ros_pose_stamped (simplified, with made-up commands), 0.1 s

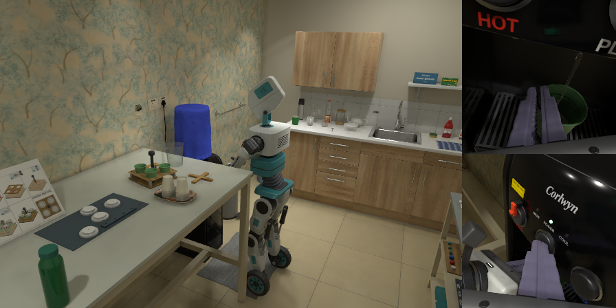R 515 -14 780, 50 73 -47, 82 -57 0, 0. L 580 34 638, 89 9 -44, 24 -92 30, 6. Base. Camera -999 2051 1920, 52 -78 -34, -83 -56 2
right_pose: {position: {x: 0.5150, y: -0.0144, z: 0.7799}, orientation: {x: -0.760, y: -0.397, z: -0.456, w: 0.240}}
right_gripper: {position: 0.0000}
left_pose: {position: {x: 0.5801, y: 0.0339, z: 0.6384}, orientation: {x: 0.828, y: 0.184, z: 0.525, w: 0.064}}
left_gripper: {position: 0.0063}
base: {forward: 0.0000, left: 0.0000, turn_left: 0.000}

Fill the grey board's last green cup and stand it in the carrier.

right_pose: {position: {x: 0.5171, y: -0.0137, z: 0.7798}, orientation: {x: -0.759, y: -0.397, z: -0.457, w: 0.239}}
right_gripper: {position: 0.0003}
left_pose: {position: {x: 0.5806, y: 0.0337, z: 0.6383}, orientation: {x: 0.829, y: 0.184, z: 0.525, w: 0.065}}
left_gripper: {position: 0.0003}
base: {forward: -0.0003, left: -0.0001, turn_left: 0.000}
